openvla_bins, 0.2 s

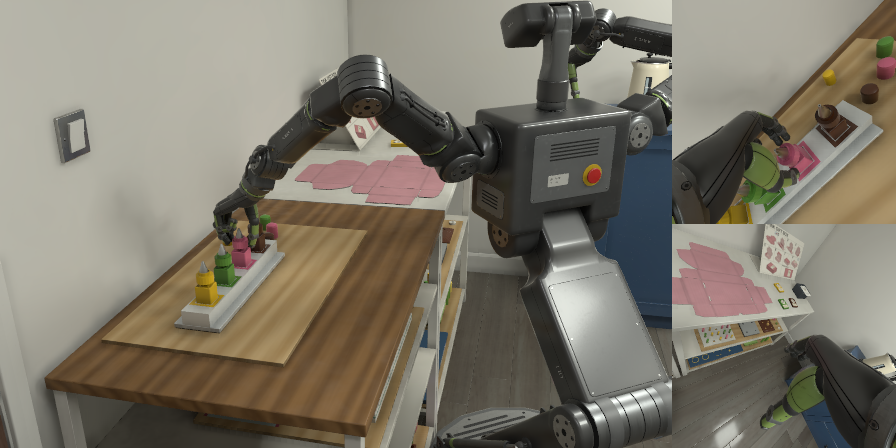R 624 -353 1929, 3 93 37, -34 -33 88, 96, tips 15 -12 123, 21 106 124, 4 106 125, -13 107 122, -28 104 102. L -214 34 1567, 3 93 37, 88 15 -45, 44, tips 15 -17 124, 24 -76 125, 6 -76 126, -10 -41 66, -21 -40 59. Base. Camera 707, -3 -93 -36

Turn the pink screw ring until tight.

128 128 128 128 128 128 255 128 128 128 128 128 128 128 128 128 128 128 128 128 128 128 128 128 129 128 131 129 64 128 118 128 128 138 128 128 138 128 128 128 128 128 128 128 128 128 128
